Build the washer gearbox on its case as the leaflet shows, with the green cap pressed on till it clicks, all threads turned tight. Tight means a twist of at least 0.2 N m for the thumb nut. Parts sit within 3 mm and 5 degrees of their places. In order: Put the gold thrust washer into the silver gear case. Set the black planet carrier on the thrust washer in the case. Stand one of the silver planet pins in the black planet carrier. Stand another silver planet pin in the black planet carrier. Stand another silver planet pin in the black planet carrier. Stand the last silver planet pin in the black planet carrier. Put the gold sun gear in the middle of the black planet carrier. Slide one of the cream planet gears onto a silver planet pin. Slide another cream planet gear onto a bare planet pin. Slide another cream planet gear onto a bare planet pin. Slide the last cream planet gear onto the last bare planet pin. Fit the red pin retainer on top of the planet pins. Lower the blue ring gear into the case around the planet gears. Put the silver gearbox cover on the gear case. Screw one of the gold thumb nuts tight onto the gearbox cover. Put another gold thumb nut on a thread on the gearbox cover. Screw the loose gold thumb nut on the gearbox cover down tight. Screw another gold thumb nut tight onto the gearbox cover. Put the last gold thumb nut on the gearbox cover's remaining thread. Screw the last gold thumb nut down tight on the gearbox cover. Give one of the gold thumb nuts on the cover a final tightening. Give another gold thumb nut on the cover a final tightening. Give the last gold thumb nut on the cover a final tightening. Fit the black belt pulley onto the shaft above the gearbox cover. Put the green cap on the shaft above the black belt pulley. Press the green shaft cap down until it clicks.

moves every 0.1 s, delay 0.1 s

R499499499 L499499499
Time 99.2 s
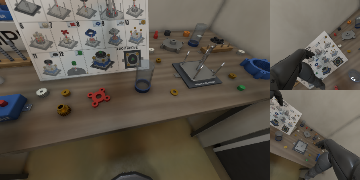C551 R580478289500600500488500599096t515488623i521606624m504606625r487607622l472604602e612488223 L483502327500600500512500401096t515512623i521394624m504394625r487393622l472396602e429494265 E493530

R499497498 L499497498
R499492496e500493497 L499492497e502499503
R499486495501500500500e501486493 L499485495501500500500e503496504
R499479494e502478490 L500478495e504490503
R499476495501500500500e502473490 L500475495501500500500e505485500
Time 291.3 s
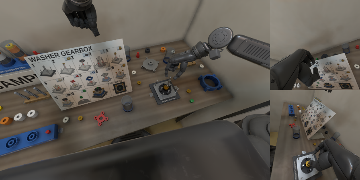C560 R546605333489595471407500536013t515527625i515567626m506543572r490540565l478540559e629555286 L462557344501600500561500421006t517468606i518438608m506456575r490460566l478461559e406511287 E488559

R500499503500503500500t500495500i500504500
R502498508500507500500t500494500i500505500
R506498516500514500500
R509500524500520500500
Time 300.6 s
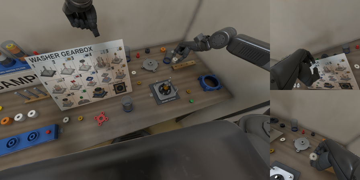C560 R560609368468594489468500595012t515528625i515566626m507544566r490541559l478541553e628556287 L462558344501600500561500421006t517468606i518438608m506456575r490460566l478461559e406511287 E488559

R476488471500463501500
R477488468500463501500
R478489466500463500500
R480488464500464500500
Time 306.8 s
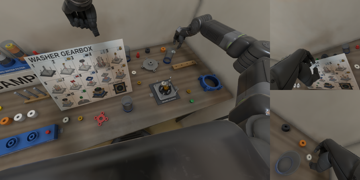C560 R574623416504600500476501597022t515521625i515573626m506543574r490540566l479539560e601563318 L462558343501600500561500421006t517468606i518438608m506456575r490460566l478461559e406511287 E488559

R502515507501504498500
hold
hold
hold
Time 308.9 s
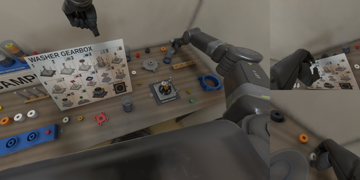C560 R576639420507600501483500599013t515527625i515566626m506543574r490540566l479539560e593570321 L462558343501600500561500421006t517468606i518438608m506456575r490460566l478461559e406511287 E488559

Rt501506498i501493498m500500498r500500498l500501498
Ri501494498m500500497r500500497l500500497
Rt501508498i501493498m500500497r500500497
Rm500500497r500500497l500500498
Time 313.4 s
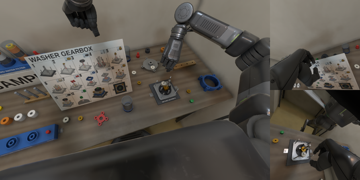C560 R544605348493600502474500403015t515525625i515568626m506544574r490540566l478539560e602560318 L462558344501600500561500421006t517468606i518438608m506456575r490460566l478461559e406511287 E488559

R477536545500523499500
R477536544501523499500e469513515
R479534540501522499500e470511513
R484525531502517500500
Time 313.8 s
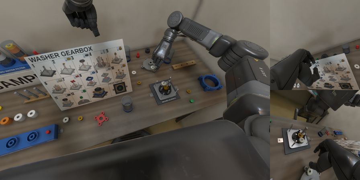C560 R536618363494600502448499415021t515521625i515572626m506544574r490540566l478539560e591566323 L462558344501600500561500421006t517468606i518438608m506456575r490460566l478461559e406511287 E488559

R488518523501513500500
R493510513501508500500
hold
hold
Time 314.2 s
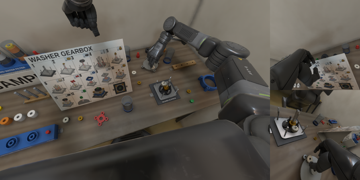C560 R531626373495600504433500426021t515521625i515572626m506544574r490540566l478539560e583569326 L462558343501600500561500421006t517468606i518438608m506456575r490460566l478461559e406511287 E488559

hold
R499503500
R499508500
R499513500
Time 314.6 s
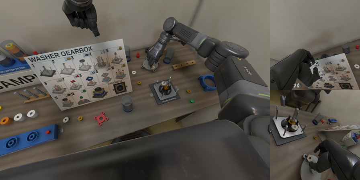C560 R531627374495600504433500426021t515521625i515572626m506544574r490540566l478539560e583569326 L462558343501600500561500421006t517468606i518438608m506456575r490460566l478461559e406511287 E488559

R500514499501500501500
R500513499
R500510499
R499505499
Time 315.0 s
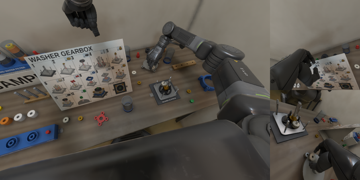C560 R531632374495600505433500426021t515521625i515572626m506544574r490540566l478539560e582572326 L462558343501600500561500421006t517468606i518438608m506456575r490460566l478461559e407511287 E488559

hold
hold
hold
R500499499t500504500i500495500
Rt500507500i500493500
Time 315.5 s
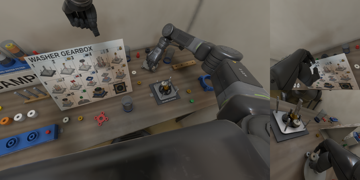C560 R531634374494600505433500426021t515521625i515572626m506544574r490540566l478539560e582573326 L462558343501600500561500421006t517468606i518438608m506456575r490460566l478461559e407511287 E488559

Ri500493500
Rt500505500i500493500
Rt500502499i500495499
Rt500506498i501492497m500500498r500500498l501500498
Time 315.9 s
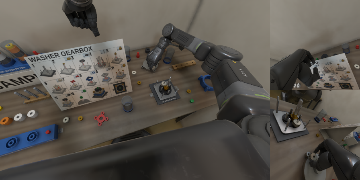C560 R531634374494600505433500426013t515526625i515566626m506544574r490540566l478539560e582573326 L462558343501600500561500421006t517468606i518438608m506456575r490460566l478461559e406511287 E488559

Rm500500497r500500497
Rt501509498i501493498m500500497r500500497l501500497
Rt501508499i501494499m500500497r500500497
Rm500500497r500500497l500500498
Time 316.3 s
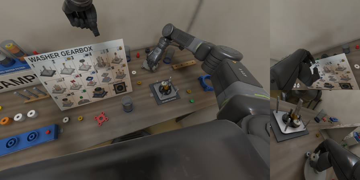C560 R531634374494600505433500426013t515526624i515564625m506544572r490540563l479540557e582573326 L462558343501600500561500421006t517468606i518438608m506456575r490460566l478461559e406511287 E488559

hold
Ri501492498m500500497r500501498l500501498
R499493499
R499484499
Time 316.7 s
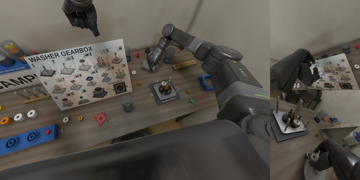C560 R531634374494600505433500426013t515527625i515565626m506544568r490541560l479540555e582573326 L462558343501600500561500421006t517468606i518438608m506456575r490460566l478461559e406511287 E488559

R500474496500497500500
R502468489500493500500e509485501
R503468479500486500500
R505471468500479500500
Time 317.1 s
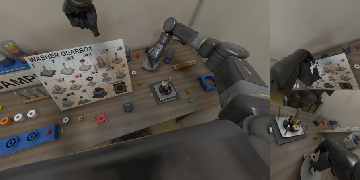C560 R531625372494600505437500422013t515526625i515565626m507544567r491541560l479541554e584570326 L462558343501600500561500421006t517468606i518438608m506456575r490460566l478461559e406511287 E488559

R507474458500472500500
R509473452500468500500
R510472449500465500500e518488493
R510471449500464500500e517480494
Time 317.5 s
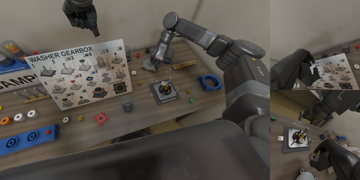C560 R534615356492600503469501405013t515526625i515565626m507544567r491541560l479541554e591566324 L462558343501600500561500421006t517468606i518438608m506456575r490460566l478461559e406511287 E488559

R509472449499465499500e515473495
R508472450499466499500e512467496
R507478455499469500500e510467496
R506486463499474500500e506473497
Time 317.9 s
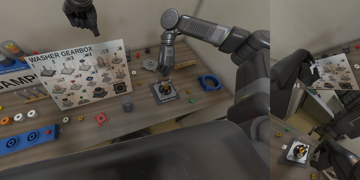C560 R538605338492600500514501401013t515526625i515565626m507544567r491541560l479541554e598557322 L462558344501600500561500421006t517468606i518438608m506456575r490460566l478461559e406511287 E488559

R504501474499483500500e502487499
R502516485499491500500
R501529494499497500500
R500533498499499500500
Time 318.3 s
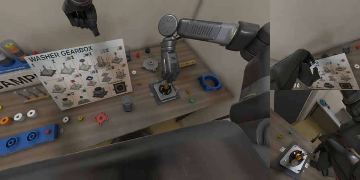C560 R540607329492600498534501406013t515526625i515565626m507544567r491541560l479541554e600550321 L462557344501600500561500421006t517468606i518438608m506456575r490460566l478461559e407511287 E488559

R499532499
R499529499
R499520499e497506501
R499510498
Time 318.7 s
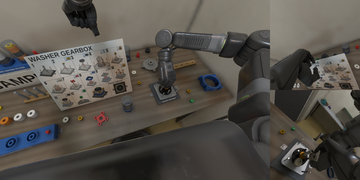C560 R540619329492600497534500406013t515526625i515565626m507544567r491541560l479541554e599556321 L462557343501600500561500421006t517468606i518438608m506456575r490460566l478461559e406511287 E488559

hold
hold
hold
R499501500
R499504500
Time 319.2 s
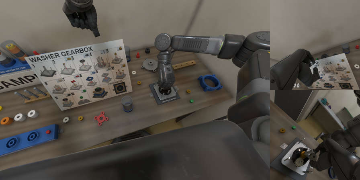C560 R540621329492600497535500406013t515526625i515565626m507544567r491541560l479541554e598557321 L462558344501600500561500421006t517468606i518438608m506456575r490460566l478461559e406511287 E488559

R499506499500500501500
R500505499
R500505499
R500504499
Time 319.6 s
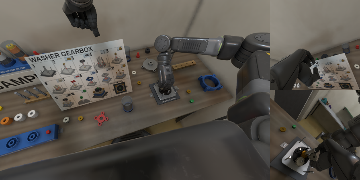C560 R540623329491600497534500406013t515526625i515565626m507544567r491541560l479541554e598558321 L462558344501600500561500421006t517468606i518438608m506456575r490460566l478461559e406511287 E488559

R499503499
hold
hold
hold
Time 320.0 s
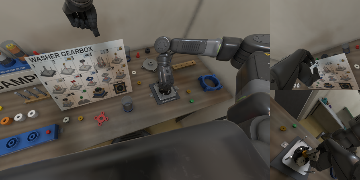C560 R540625329491600497534500406013t515526625i515565626m507544567r491541560l479541554e598558321 L462558344501600500561500421006t517468606i518438608m506456575r490460566l478461559e406511287 E488559

R500502498
R500506498
R500510499
R499510499
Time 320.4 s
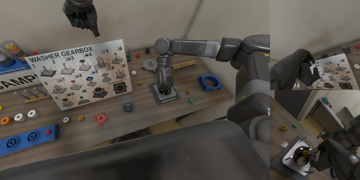C560 R540626329491600497535500406013t515526625i515565626m507544567r491541560l479541554e598559321 L462558344501600500561500421006t517468606i518438608m506456575r490460566l478461559e406511287 E488559

R499508499
R499506499
hold
hold
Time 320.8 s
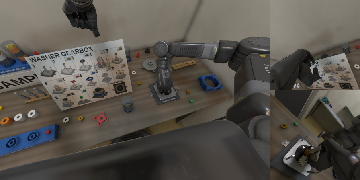C560 R540630329491600497534500406013t515526625i515565626m507544567r491541560l479541554e597561321 L462558344501600500561500421006t517468606i518438608m506456575r490460566l478461559e406511287 E488559

hold
R500499499t501506499i501495499
Rt500502500i500498500
Rt500499500i500501500
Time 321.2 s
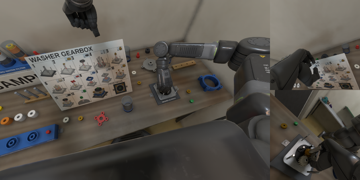C560 R540630329491600497534500406013t515526625i515565626m507544567r491541560l479541554e597561321 L462558344501600500561500421006t517468606i518438608m506456575r490460566l478461559e406511287 E488559

Rt500499500i500501500
R499492499t500498500i500502500
R499484499t500498500i500502500
R499474499t500495500i500506500m500500501r500500501l500500501
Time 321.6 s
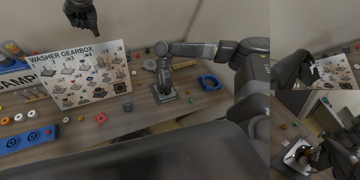C560 R540629329491600497534500406016t515524625i515567626m506544567r491541560l479541554e597561321 L462558344501600500561500421006t517468606i518438608m506456575r490460566l478461559e406511287 E488559

R500469498t500496500m500499503r500500502l500499502
R499470498t500498499i500503499m500498504r500499504l500498503e503484500
R499477499m500500505r500499504l501498503e502487500
R499486499m500501504r499500503
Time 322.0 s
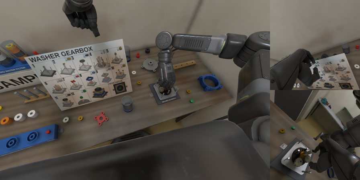C560 R540618329491600497534501406021t515521624i515572625m506542570r491540563l479539557e599556321 L462558344501600500561500421006t517468606i518438608m506456575r490460566l478461559e406511287 E488559

Rl500500502
Rr500500502
Rm500500501
Rr500500501
hold
R499498499
R499492499
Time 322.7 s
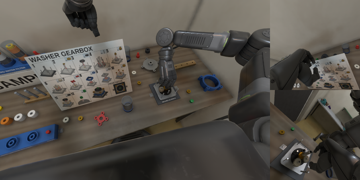C560 R540616329491600497534500406022t515521624i515572625m507543574r490540566l479539559e599554321 L462558344501600500561500421006t517468606i518438608m506456575r490460566l478461559e406511287 E488559

R499485499
R500477499
R500473499
R500473499
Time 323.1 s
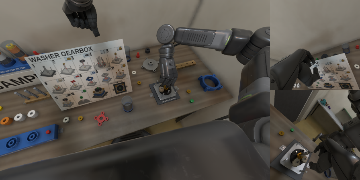C560 R540612329491600497535500406022t515521624i515572625m507543574r490540566l479539559e599553321 L462558344501600500561500421006t517468606i518438608m506456575r490460566l478461559e406511287 E488559

R499479499
R499487499
hold
hold
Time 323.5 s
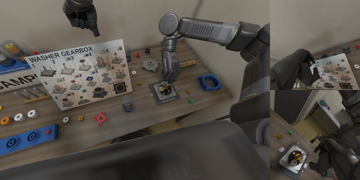C560 R540604329491600497534500406022t515521624i515572625m507543574r490540566l479539559e600550320 L462558344501600500561500421006t517468606i518438608m506456575r490460566l478461559e406511287 E488559

hold
hold
B500501499
B496507494
B490518484
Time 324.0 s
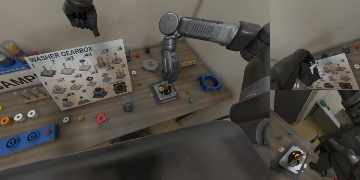C560 R540604329491600497534500406022t515521624i515572625m507543574r490540566l479539559e600550321 L462558344501600500561500421006t517468606i518438608m506456575r490460566l478461559e406511287 E488559

B482532472
B477544462
B473552456
B471555453
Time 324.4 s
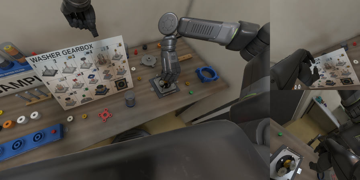C560 R539604328491600497534500406022t515521624i515572625m507543574r490540566l479539559e599550323 L461558342500600500561500421006t517468606i518438608m506456575r490460566l478461559e405511286 E488559

B472554453
B474550456
B479541464
B484530474
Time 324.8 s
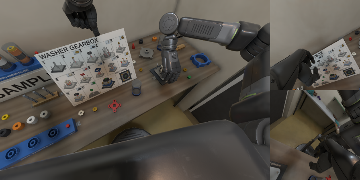C560 R540603330491600497534500406022t515521624i515572625m507543574r490540566l479539559e601550324 L462558344501600501561500421006t517468606i518438608m506456575r490460566l478461559e408511289 E488559

B491517485
R502500502
hold
hold
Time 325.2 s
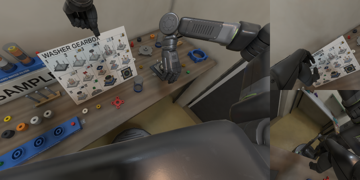C560 R541603330491600497535500406022t515521624i515572625m507543574r490540566l479539559e601550321 L463558344501600501561500421006t517468606i518438608m506456575r490460566l478461559e408511288 E488559

hold
hold
hold
hold
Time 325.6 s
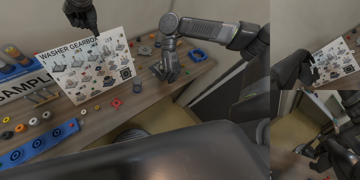C560 R540603329491600497534500406022t515521624i515572625m507543574r490540566l479539559e600550320 L462558343501600500561500421006t517468606i518438608m506456575r490460566l478461559e406511287 E488559

hold
hold
hold
hold
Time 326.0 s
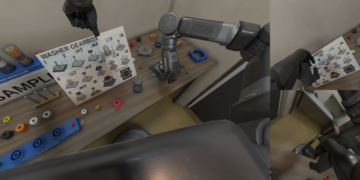C560 R540604329491600497534500406022t515521624i515572625m507543574r490540566l479539559e600550320 L462558344501600500561500421006t517468606i518438608m506456575r490460566l478461559e406511287 E488559

R497498502500505500500
R494498506500510500500
R491499512500517500500
R488499517500522500500
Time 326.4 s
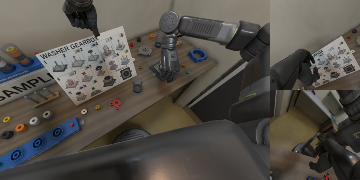C560 R539603330491600497529500404022t515521624i515572625m507543574r490540566l479539559e600550321 L462558344501600500561500421006t517468606i518438608m506456575r490460566l478461559e406511287 E488559

R485498521500528500500
R483498524500532500500e497499502
R483498525501534499500e497498502
R482498526501535499500e500498500
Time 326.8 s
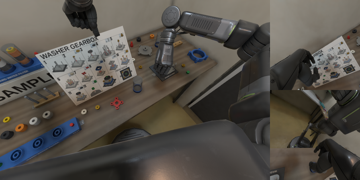C560 R533603339491600500490499401022t515521624i515572625m507543574r490540566l479539559e598551321 L462558344501600500561500421006t517468606i518438608m506456575r490460566l478461559e406511287 E488559

R482497525501535500500
R482498525500535500500
R482497526500535500500
R482498526500534500500e499498500
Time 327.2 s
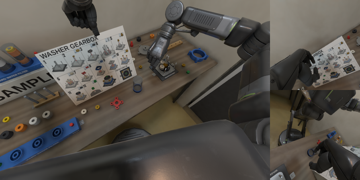C560 R527602350493600504446500416022t515521624i515572625m507543574r490540566l479539559e598550321 L462557343501600500561500421006t517468606i518438608m506456575r490460566l478461559e406511287 E488559

R482498526501535500500e500496500
R482498526501534500500e501496499
R482499525501535500500e499498501
R482497526501535500500e498495501
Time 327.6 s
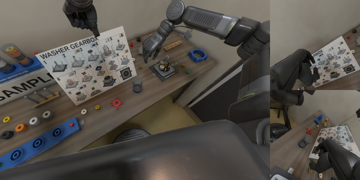C560 R520603360496600506415500448022t515521624i515572625m507543574r490540566l479539559e598550322 L462558343501600500561500421006t517468606i518438608m506456575r490460566l478461559e406511287 E488559

R483498525500534500500e498493501
R483499526500534500500
R482498526501534500500
R481497526501535500500
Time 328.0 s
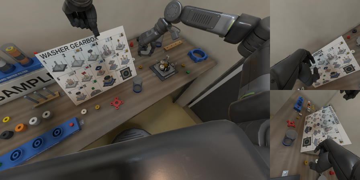C560 R515602369499600507401500485022t515521624i515572625m507543574r490540566l479539559e596548322 L462558343501600500561500421006t517468606i518438608m506456575r490460566l478461559e406511287 E488559

R481498525501535500500
R482500525500535500500e482482508
R482507526501534500500
R482517526501534500500
